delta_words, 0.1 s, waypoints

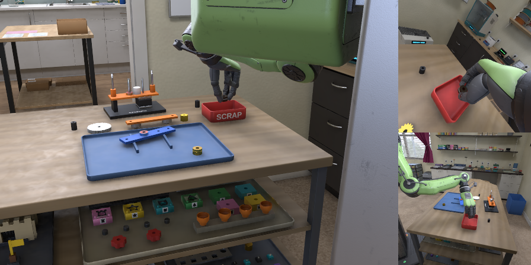R 70 321 1139, 5 100 5, 69 -7 72, 14, tips 15 31 124, 24 60 126, 6 59 125, -10 42 56. Base. Camera 1245, 0 36 93, 100 1 0

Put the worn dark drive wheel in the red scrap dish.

R down 15 tipaway 0 close 13t501512497i498492497m501496499r499501500 B500500500
